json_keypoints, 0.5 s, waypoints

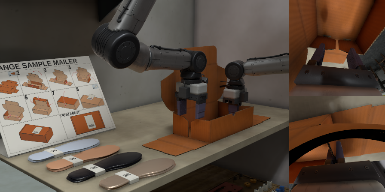R 267 -178 836, 0 0 -100, 25 -97 0, 3. L 199 92 891, 0 0 -100, -97 -25 0, 64. Base. Camera -760 857 1193, 84 -51 -20, -52 -85 -1
{"right": {"points": [267.0, -178.1, 955.6, 264.0, -167.1, 835.6, 269.7, -189.0, 835.5]}, "left": {"points": [199.2, 92.2, 1011.5, 158.6, 81.8, 891.5, 239.5, 102.8, 891.4]}, "base": [0.0, 0.0, 0.000]}

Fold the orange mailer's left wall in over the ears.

{"right": {"points": [267.0, -178.4, 955.1, 264.3, -168.6, 835.1, 269.3, -187.9, 835.1]}, "left": {"points": [179.9, 165.8, 1030.0, 160.5, 150.3, 910.0, 199.5, 181.0, 910.0]}, "base": [0.0, 0.1, 0.000]}
